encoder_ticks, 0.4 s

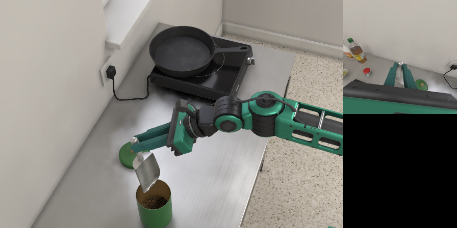R joints -20 -1 -20 97 -15 25 3, 924 21 362, 82 23 -53, 23 -97 -8, 21. Camera 538 654 1377, 26 -58 -77, -93 -37 -4
1821,2035,1819,3154,1879,2333,2077,21

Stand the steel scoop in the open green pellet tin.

1812,2035,1831,3233,1931,2248,2063,11
